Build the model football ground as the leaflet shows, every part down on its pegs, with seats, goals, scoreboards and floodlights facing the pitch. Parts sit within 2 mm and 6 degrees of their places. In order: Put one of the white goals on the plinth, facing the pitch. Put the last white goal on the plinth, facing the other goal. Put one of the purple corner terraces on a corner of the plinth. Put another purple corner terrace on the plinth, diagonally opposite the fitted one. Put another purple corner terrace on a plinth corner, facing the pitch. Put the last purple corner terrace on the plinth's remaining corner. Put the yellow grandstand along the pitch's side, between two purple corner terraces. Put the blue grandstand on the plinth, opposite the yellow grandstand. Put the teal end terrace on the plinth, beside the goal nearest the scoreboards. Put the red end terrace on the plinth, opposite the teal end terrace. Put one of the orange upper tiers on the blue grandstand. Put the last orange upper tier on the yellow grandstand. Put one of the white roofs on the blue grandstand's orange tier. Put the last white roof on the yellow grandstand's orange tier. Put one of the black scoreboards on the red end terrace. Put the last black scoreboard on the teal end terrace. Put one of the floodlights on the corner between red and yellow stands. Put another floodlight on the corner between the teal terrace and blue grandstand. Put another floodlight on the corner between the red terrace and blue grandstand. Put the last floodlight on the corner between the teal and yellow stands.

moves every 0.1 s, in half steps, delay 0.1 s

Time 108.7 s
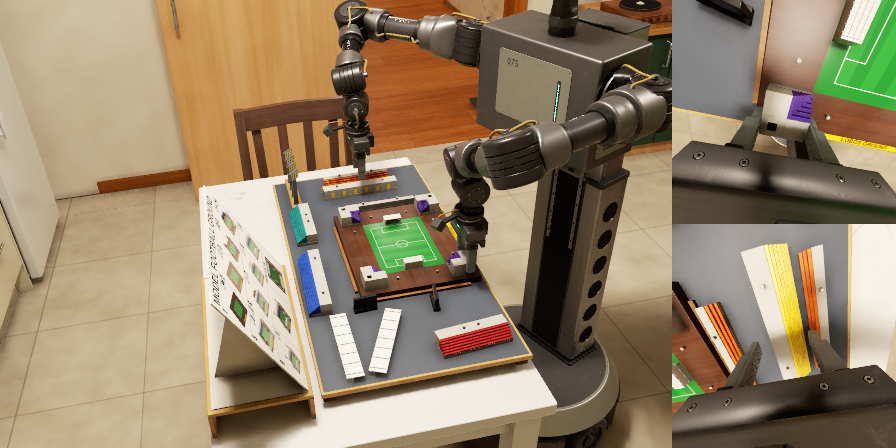C534 R503747686500600500480500598064e504651740 L567755581500600500480500598054e576654529

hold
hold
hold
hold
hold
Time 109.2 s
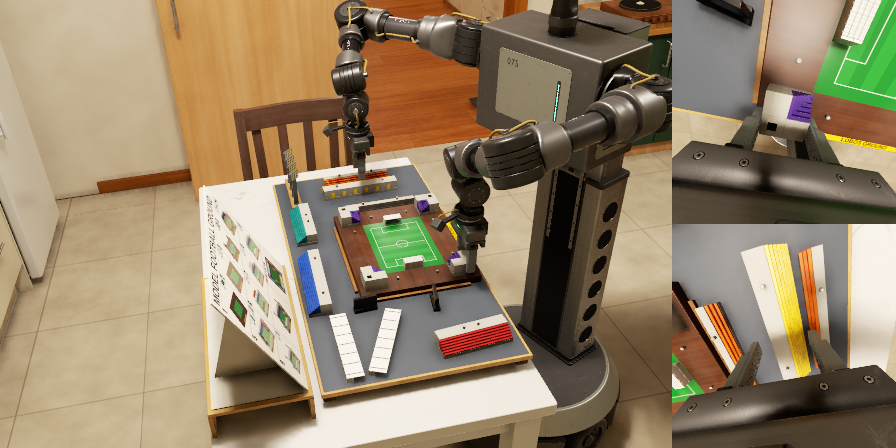C534 R503747686500600500480500598064e504651740 L567755581500600500480500598054e576654529

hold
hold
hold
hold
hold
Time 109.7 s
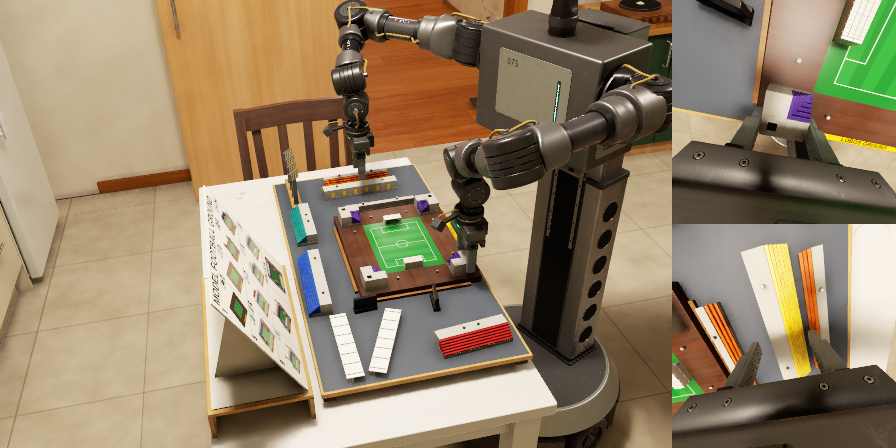C534 R503747686500600500480500598064e504651740 L567755581500600500480500598054e576654529

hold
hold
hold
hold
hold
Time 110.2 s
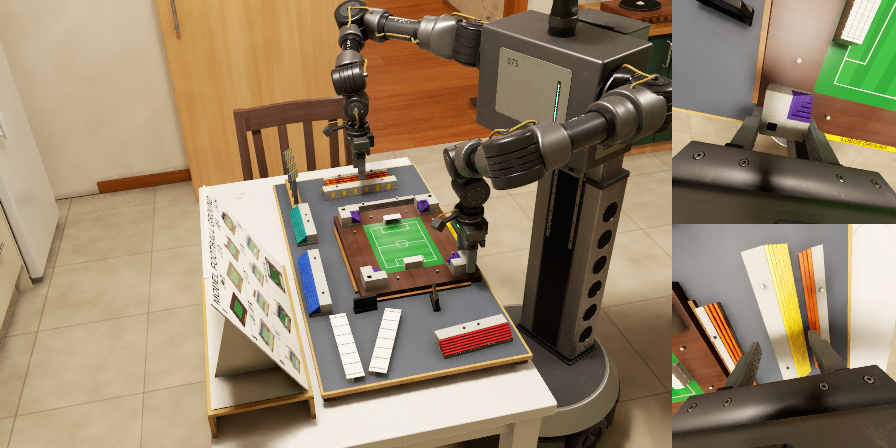C534 R503747686500600500480500598064e504651740 L567755581500600500480500598054e576654529

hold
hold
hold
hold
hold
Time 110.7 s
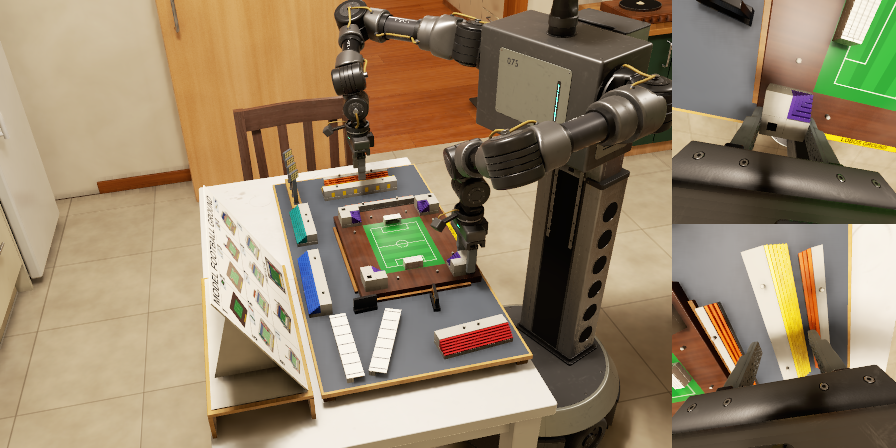C534 R503747686500600500480500598064e504651740 L567755581500600500480500598054e576654529

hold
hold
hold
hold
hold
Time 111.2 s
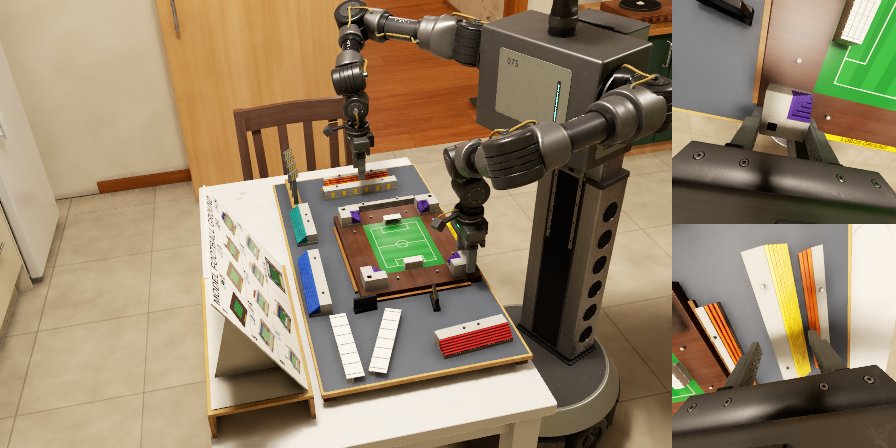C534 R503747686500600500480500598064e504651740 L567755581500600500480500598054e576654529

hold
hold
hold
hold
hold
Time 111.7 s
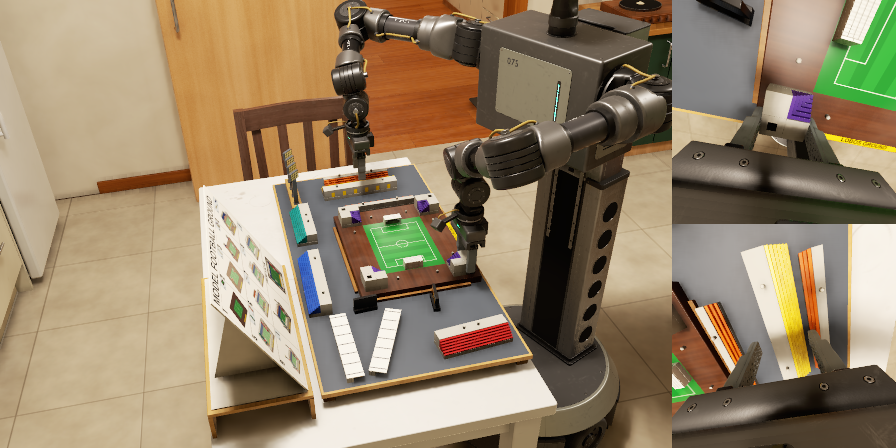C534 R503747686500600500480500598064e504651740 L567755581500600500480500598054e576654529

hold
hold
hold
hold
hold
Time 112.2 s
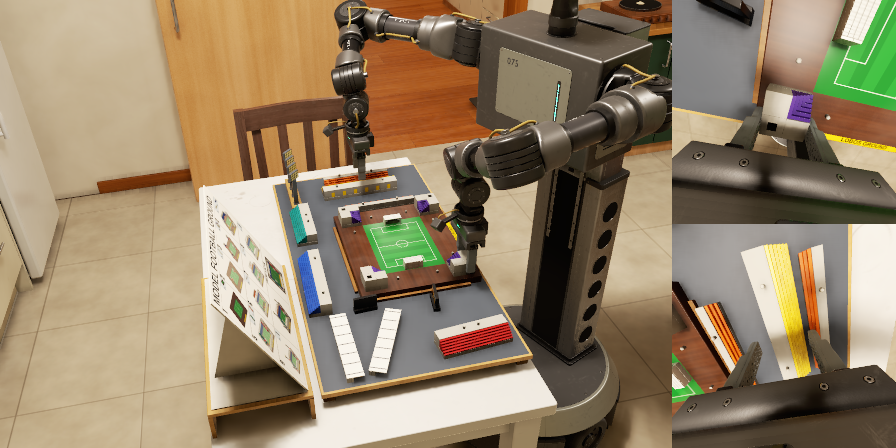C534 R503747686500600500480500598064e504651740 L567755581500600500480500598054e576654529

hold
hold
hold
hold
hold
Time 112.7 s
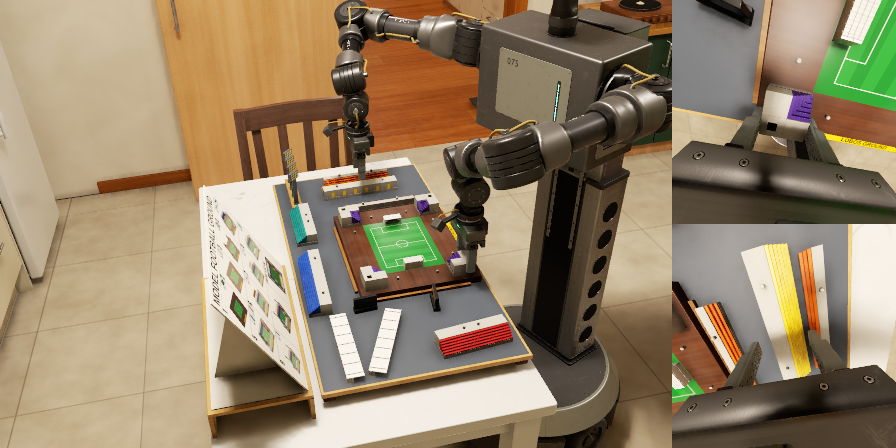C534 R503747686500600500480500598064e504651740 L567755581500600500480500598054e576654529

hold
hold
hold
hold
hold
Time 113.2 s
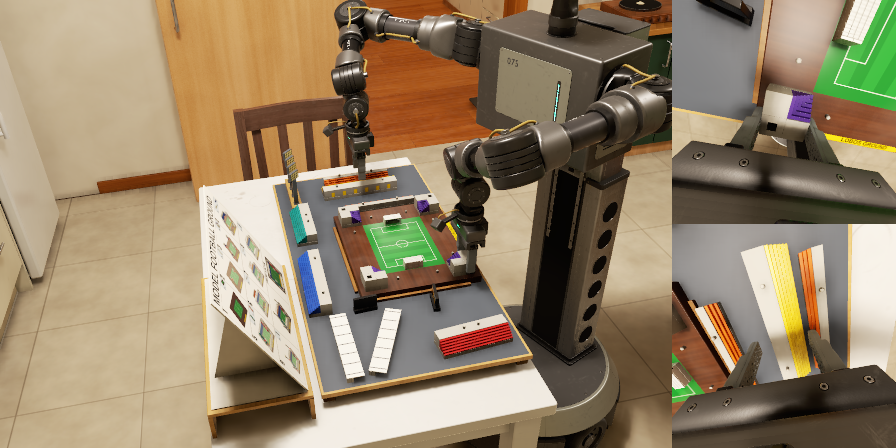C534 R503747686500600500480500598064e504651740 L567755581500600500480500598054e576654529

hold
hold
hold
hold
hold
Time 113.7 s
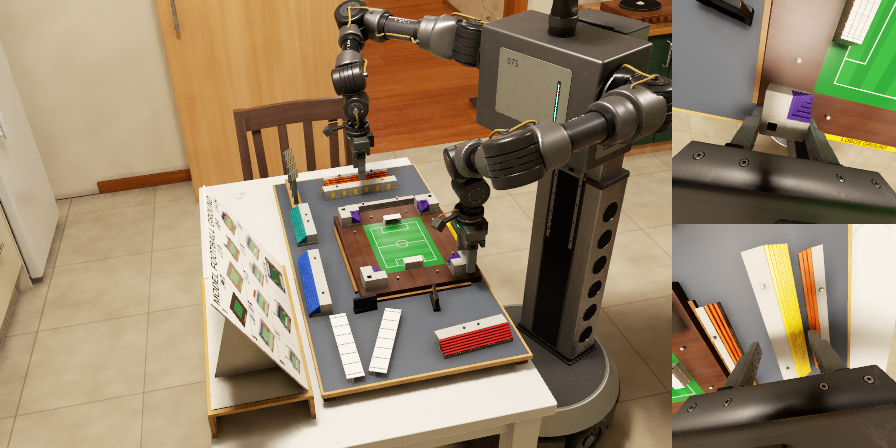C534 R503747686500600500480500598064e504651740 L567755581500600500480500598054e576654529

R500512500
R500526500501498502500
R500540500
R497548499
R499544498
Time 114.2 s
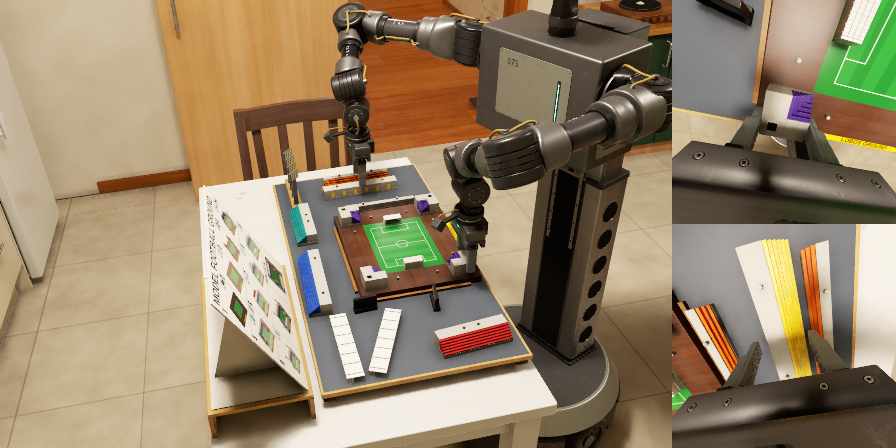C534 R503753686499600500479500598064e503653738 L567755581500600500480500598054e576654529

R499534498
R501518497500500500500
R502506495
R503500490
R502498489
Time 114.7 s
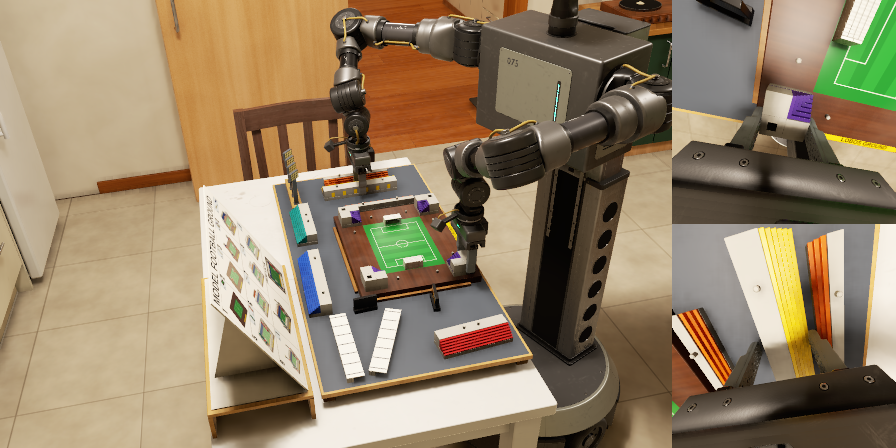C534 R503759685499600501479499598064e502656736 L567755581500600500480500598054e576654529

R502500489
R503500490
R502500493
R499502498
R498502505 L502502499
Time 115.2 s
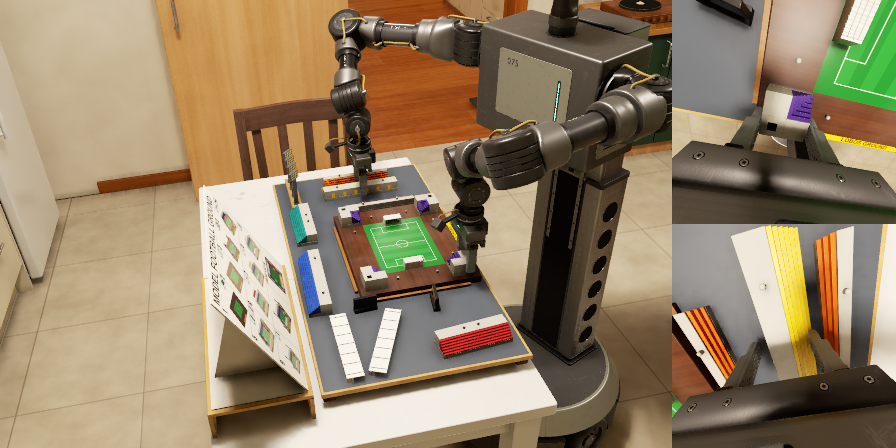C534 R504758683499600501479499598064e500656733 L567755581500600500480500598054e576654529

R496502512
R498506511
R500512504
R500514500 L500502500
R500514500e503516501
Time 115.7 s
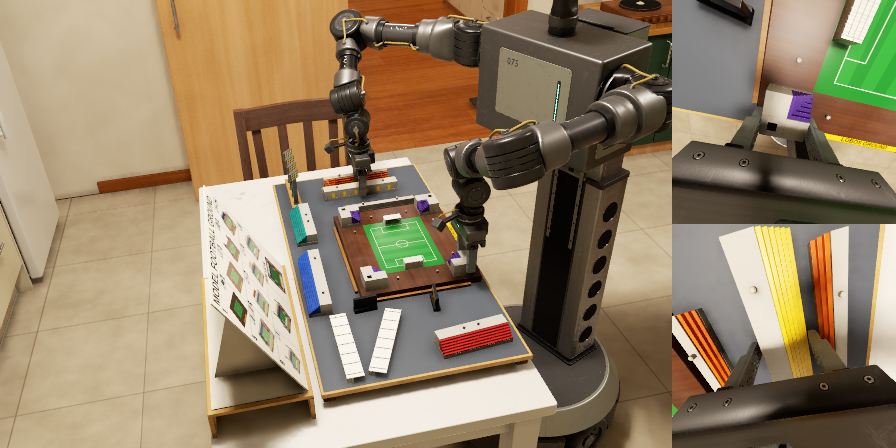C534 R503760685500600500479499598064e501656735 L567755581500600500480500598054e576654529

hold
R501504502
hold
R500500500500500500460 L500502500501500502510
R500500500500500500460
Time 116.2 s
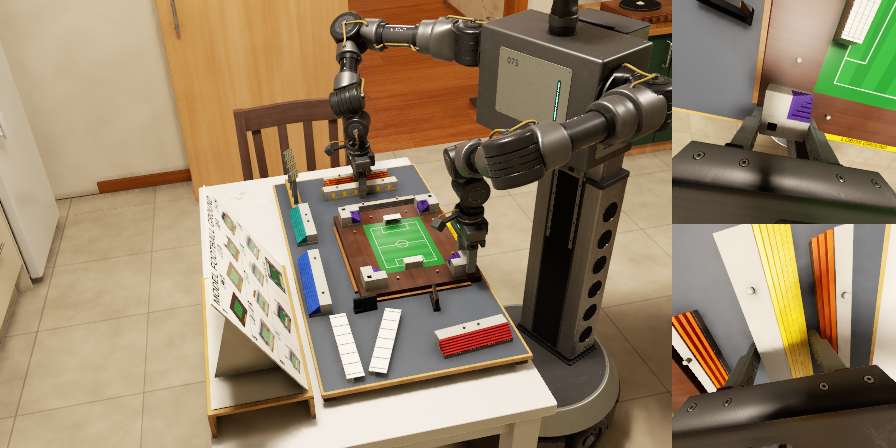C534 R503762685499600500479499598064e502659735 L567755581500600500480500598054e576654529

R500500500500500500460
R500500500500500500490
R500500500500500500490
R500500500500500500490
hold
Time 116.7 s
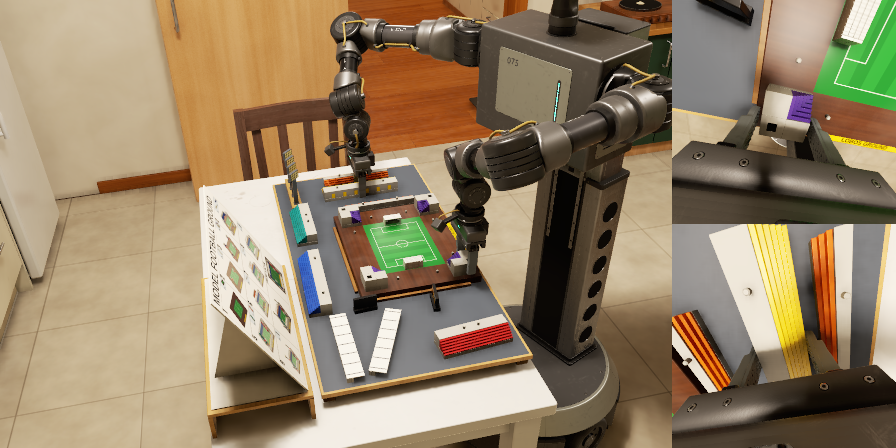C534 R503762685500600500479499598056e502659735 L567755581499600500480500598064e576654529

hold
hold
hold
R502490499 L500492500
R502478499 L500478500
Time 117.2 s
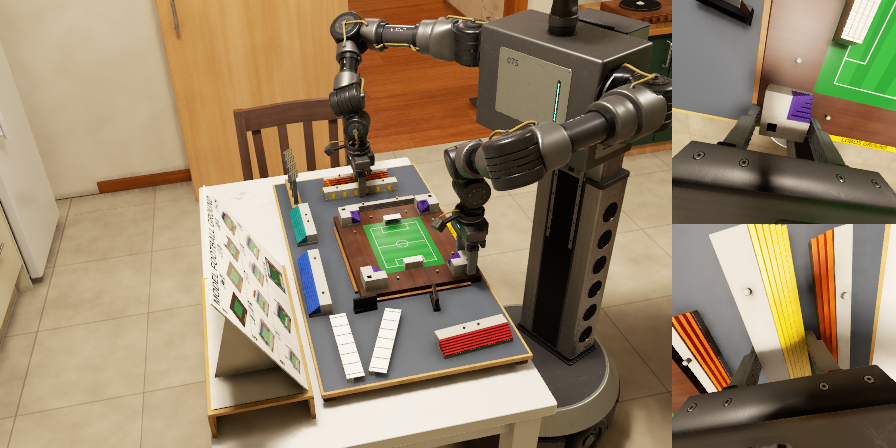C534 R503762685500600500479499598056e502658735 L567755581499600500480500598064e576654529

R501460497500498500500 L501458497
R501446491500496500500 L502444493500500500508
R505444474500488500500 L503450480
R507448452500478500500 L503466458499498498500
R516452419500462500500e457472420 L505486419499496498500e548476435
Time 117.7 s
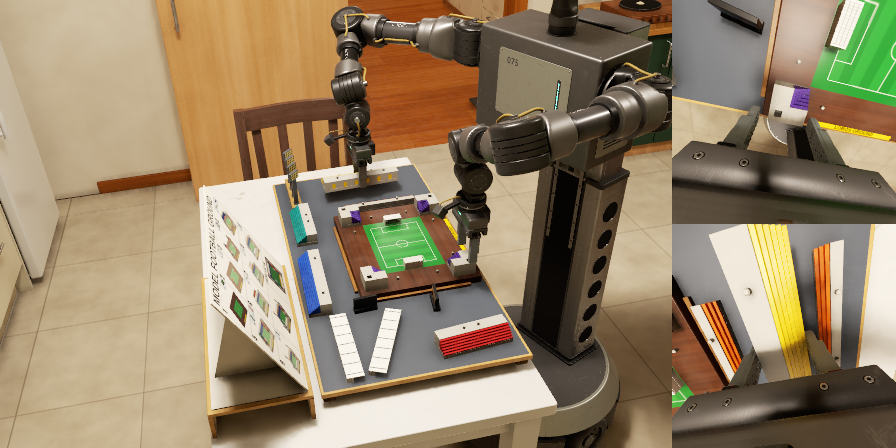C534 R504751682499600500474500597056e502655736 L567744578499600500480500598064e578646527

R523458393500450500500 L505502385502494499500e572490413
R535470379502442499500 L508510364502494499500e586496405
R547482377500438500500 L509512362500494500500
R558490384500434500500 L511510365498494501500
R565496390500434500500 L509510372500494500500
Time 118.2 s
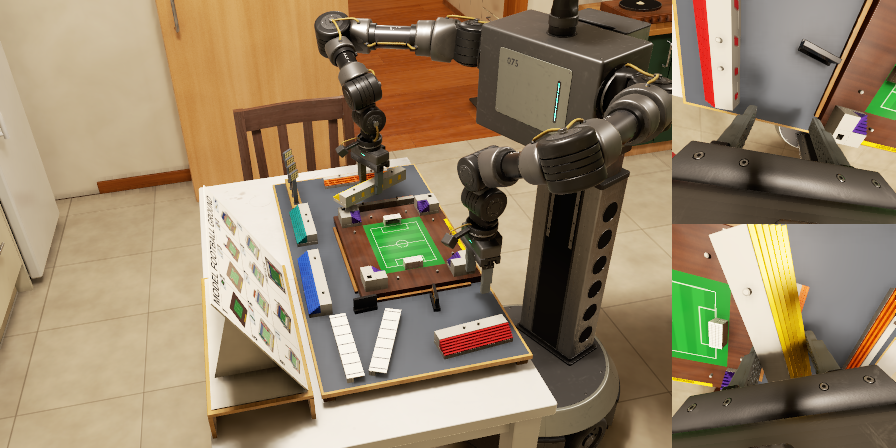C534 R513743654499600500433499574056e490649708 L569745548500600500475499597072e596643507

R575496394499434498500e492502340 L507506388500494500500
R585496397499434498500e505496340 L505506406
R594496404497436499500e524484332 L505504436498498501500
R598496414498436501500e537478334 L504502460498498501500
R602496425500438500500e551488341 L504502481
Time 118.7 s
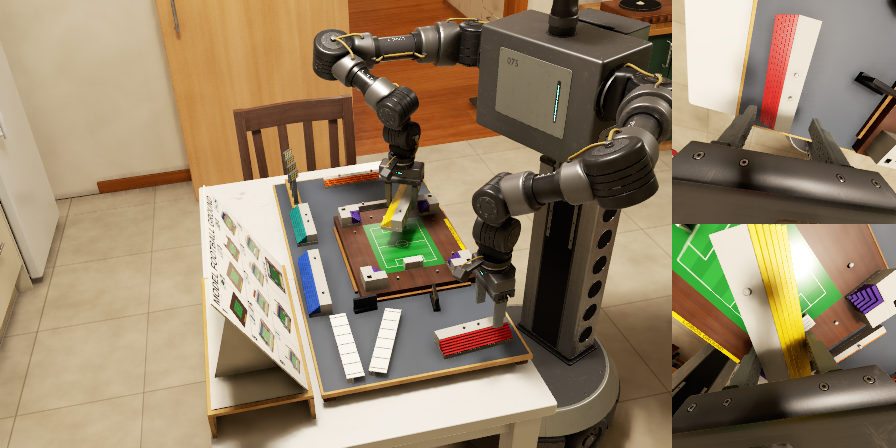C534 R533743629499600500403499525056e490648667 L571747525500600501472499596072e612644496

R602496435500444500500e556500361 L500500494
R590502449499454498500e554506389
R570508465499464498500
R543514479499478498500
R524516489500488500500
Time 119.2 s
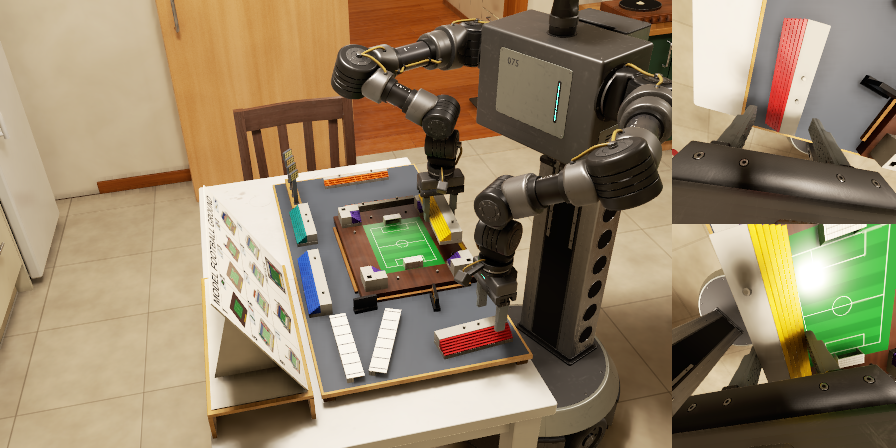C534 R555744616500600500401500483056e503648634 L571747523500600500471500596072e614644495

R507512497
hold
hold
hold
hold
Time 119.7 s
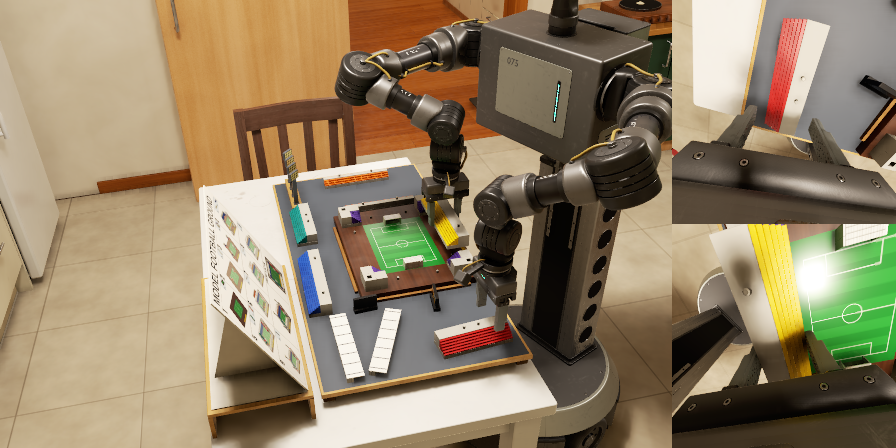C534 R557746615499600500402499480056e506651631 L571747524500600500471500596072e614644495

hold
hold
hold
hold
hold
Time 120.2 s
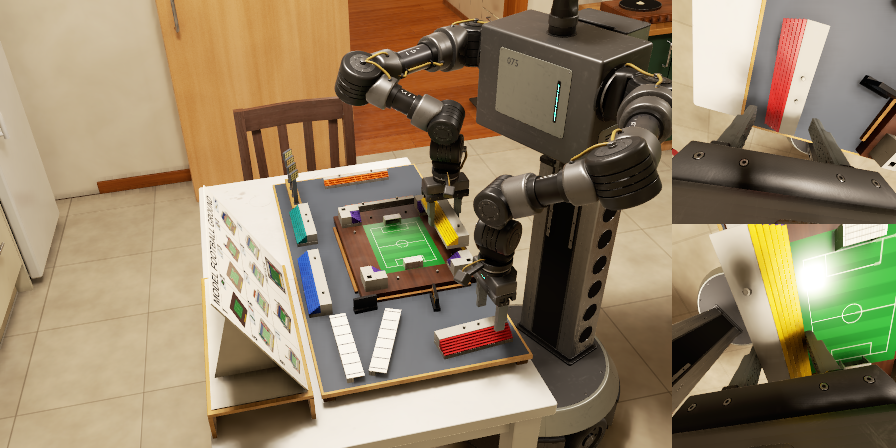C534 R557746615499600500402499480056e505651631 L571747524500600500471500596072e614644495

hold
R500502500
R497506499499500498500
R497510499
R498510501
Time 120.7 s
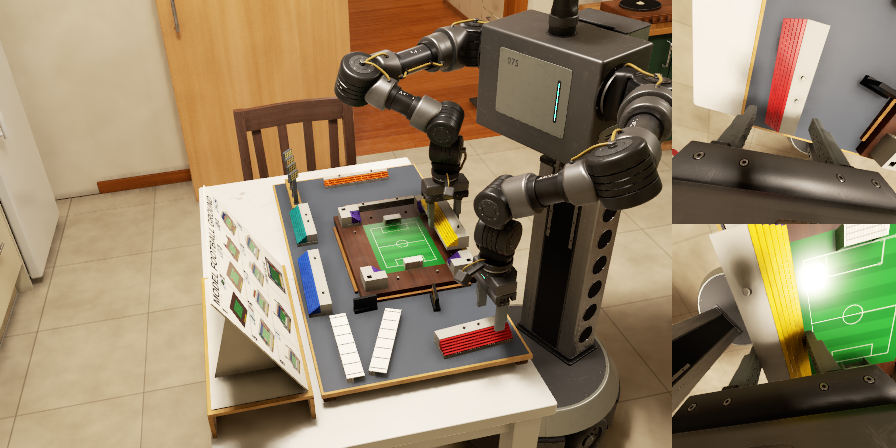C534 R557747615500600500402500480056e505651631 L571747523500600500471500596072e614644495

R501510502
R501510502
R500512500
R500510500
R500510500
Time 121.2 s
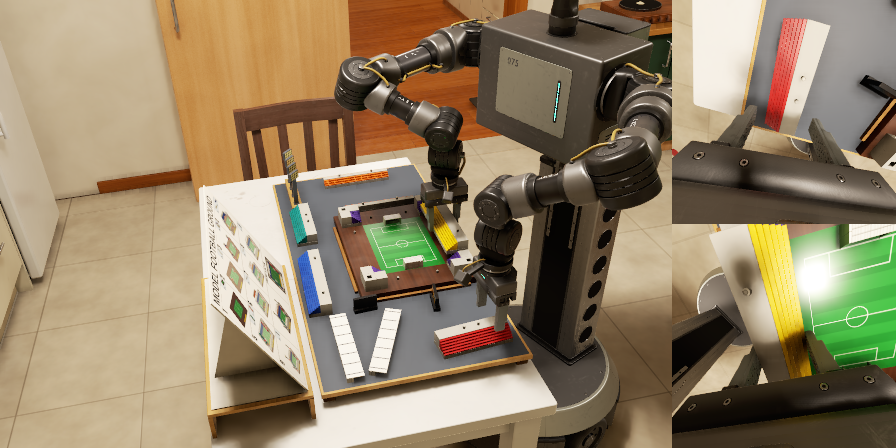C534 R557750615500600500402500480056e505654632 L571747524500600500471500596072e614644495

R500510500
R502510499
R503510501
R500510500
R500510500
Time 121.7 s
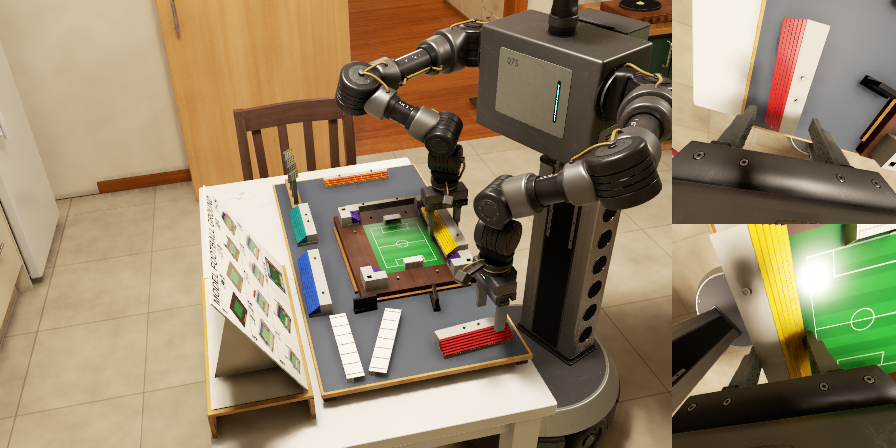C534 R557753615500600500402500480056e505657632 L571747524500600500471500596072e614644495

R500510500
R501510502
R501510502
R500512500
hold
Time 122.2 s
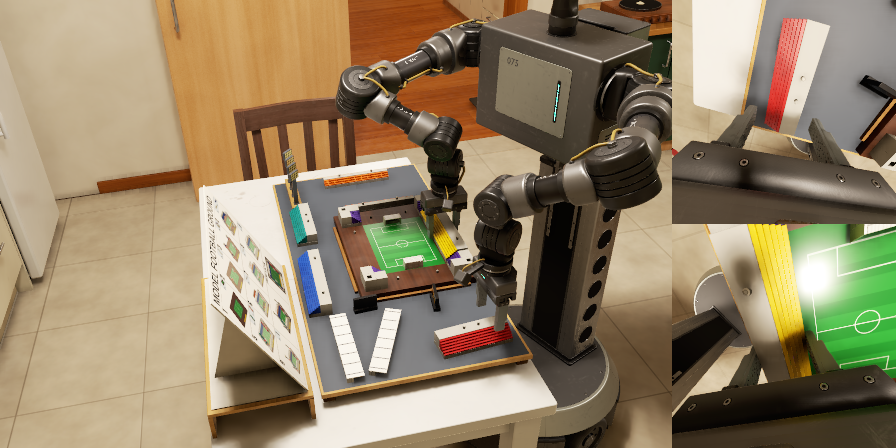C534 R557756615500600500402500480056e505660632 L571747524500600500471500596072e614644495

R500502500
hold
hold
hold
hold
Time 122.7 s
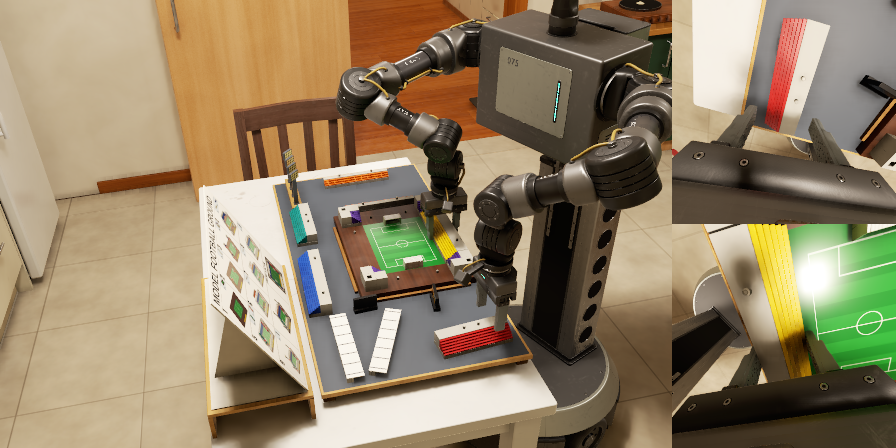C534 R557757615500600500402500480056e505661632 L571747524500600500471500596072e614644495

hold
hold
hold
hold
hold
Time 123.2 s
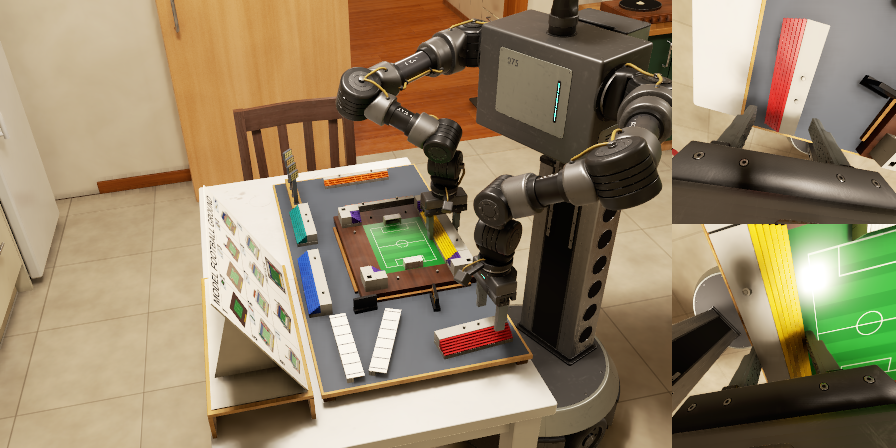C534 R557757615500600500402500480056e505661632 L571747524500600500471500596072e614644495

hold
hold
hold
hold
hold
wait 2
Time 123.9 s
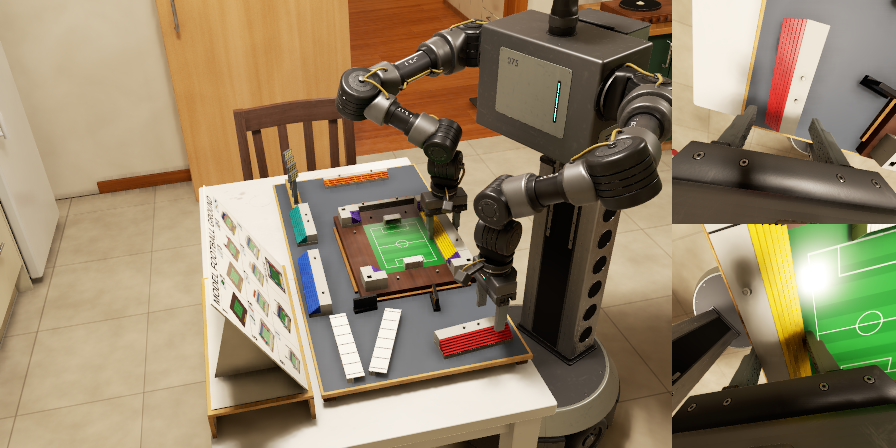C534 R557757615500600500402500480056e505661632 L571747524500600500471500596072e614644495

hold
hold
R502502499500500500510
hold
hold
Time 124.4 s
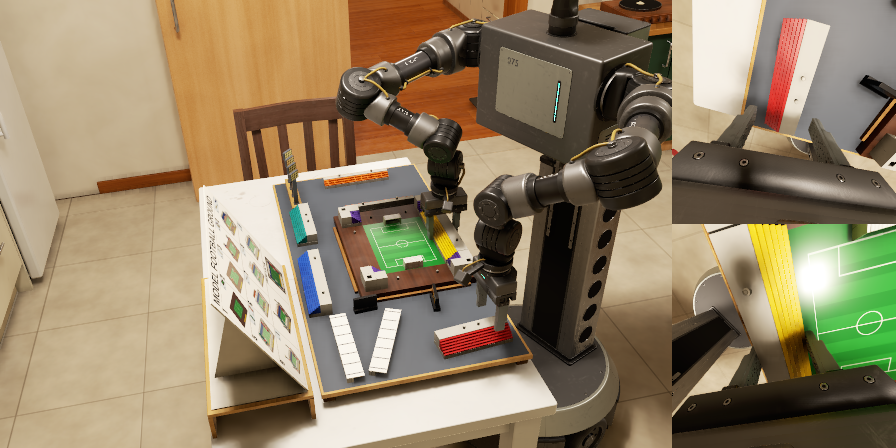C534 R557757615500600500402500480056e505661632 L571747524500600500471500596072e614644495

hold
R500496500
R501486502
R498470501
R498452501
